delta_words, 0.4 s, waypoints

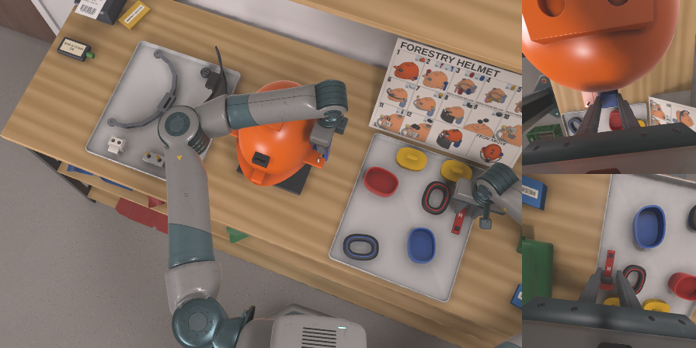R 463 1581 413, 0 100 0, -94 0 35, 34. L 85 1456 571, 0 100 0, 38 0 93, 35. Base. Camera 1657, -5 95 32, 100 6 0

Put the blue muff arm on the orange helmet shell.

R down 32 away 2 tipaway 0 L down 2 tipaway 0 open 11 B500500500
